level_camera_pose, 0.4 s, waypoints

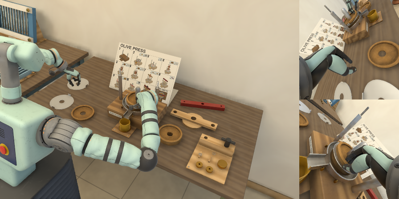R -18 817 977, -5 97 25, -21 -25 95, 4, tips 13 33 103, 19 48 105, 4 49 104. L -386 798 1117, -1 100 1, -98 -1 -21, 7, tips 13 -26 104, 13 -53 105, 6 -36 62. Base. Camera 1720, 3 62 78, 100 -5 0
R496704494495597525479475595004t500500500i500500500m500500500 L404699529499600501402499479007t500500500i500500500m500500500 B500500500

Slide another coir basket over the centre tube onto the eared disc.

R496703494495597525479475595008t500497500i500503500m500503500 L397698542495598520400497492010t500503500i500498500m500501500
